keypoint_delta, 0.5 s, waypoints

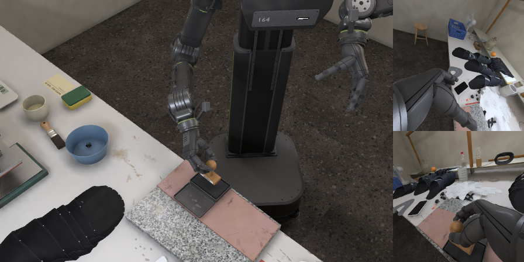R 32 976 746, 69 64 -33, -47 5 -88, 23, tips 12 22 104, 20 56 105, 5 59 105, -8 36 47, -18 35 42. L 311 660 711, -69 52 -50, -72 -39 58, 81, tips 13 10 103, 18 -89 104, 3 -90 105, -11 -90 102, -24 -88 86. Camera 1108, -1 74 67, 100 1 0

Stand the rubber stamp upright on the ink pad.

R500502500492500487507499514t501521493i499492498m500488496r500500500l500500500 L500500500500500500500500500
